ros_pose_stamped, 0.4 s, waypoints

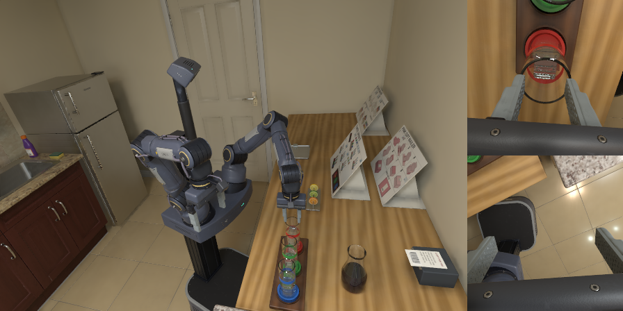R 402 -366 433, 0 0 -100, 0 -100 0, 110. L 508 -27 187, 0 0 -100, -93 -36 0, 44. Base. Camera 908 -803 991, -57 67 -48, 80 59 -13
right_pose: {position: {x: 0.4024, y: -0.3663, z: 0.4326}, orientation: {x: -1.000, y: 0.000, z: -0.002, w: 0.001}}
right_gripper: {position: 0.1100}
left_pose: {position: {x: 0.5075, y: -0.0266, z: 0.1868}, orientation: {x: -0.823, y: 0.568, z: 0.000, w: 0.002}}
left_gripper: {position: 0.0441}
base: {forward: 0.0000, left: 0.0000, turn_left: 0.000}

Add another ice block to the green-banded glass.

right_pose: {position: {x: 0.4022, y: -0.3659, z: 0.4328}, orientation: {x: -1.000, y: 0.000, z: -0.002, w: 0.001}}
left_pose: {position: {x: 0.4420, y: 0.0996, z: 0.1974}, orientation: {x: -0.883, y: 0.470, z: 0.000, w: -0.001}}
left_gripper: {position: 0.0400}
base: {forward: 0.0000, left: 0.0002, turn_left: 0.000}
